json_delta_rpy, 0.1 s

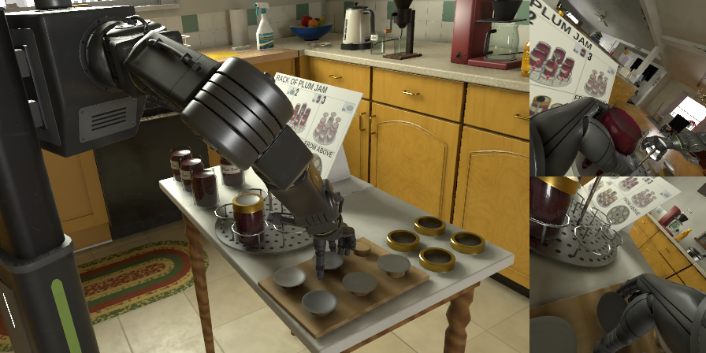R 280 -419 24, 1 0 -100, 97 24 1, 76, tips 13 -5 105, 18 84 106, 3 84 106, -11 84 103, -24 84 88. L 461 -65 175, -63 -75 -17, -77 64 0, 53, tips 12 -4 104, 17 -69 105, 3 -70 105, -11 -73 102, -24 -74 91. Base. Camera -354 -848 532, 68 62 -39, 65 -75 -7

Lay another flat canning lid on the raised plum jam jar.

{"left": {"grip": 0.47}}
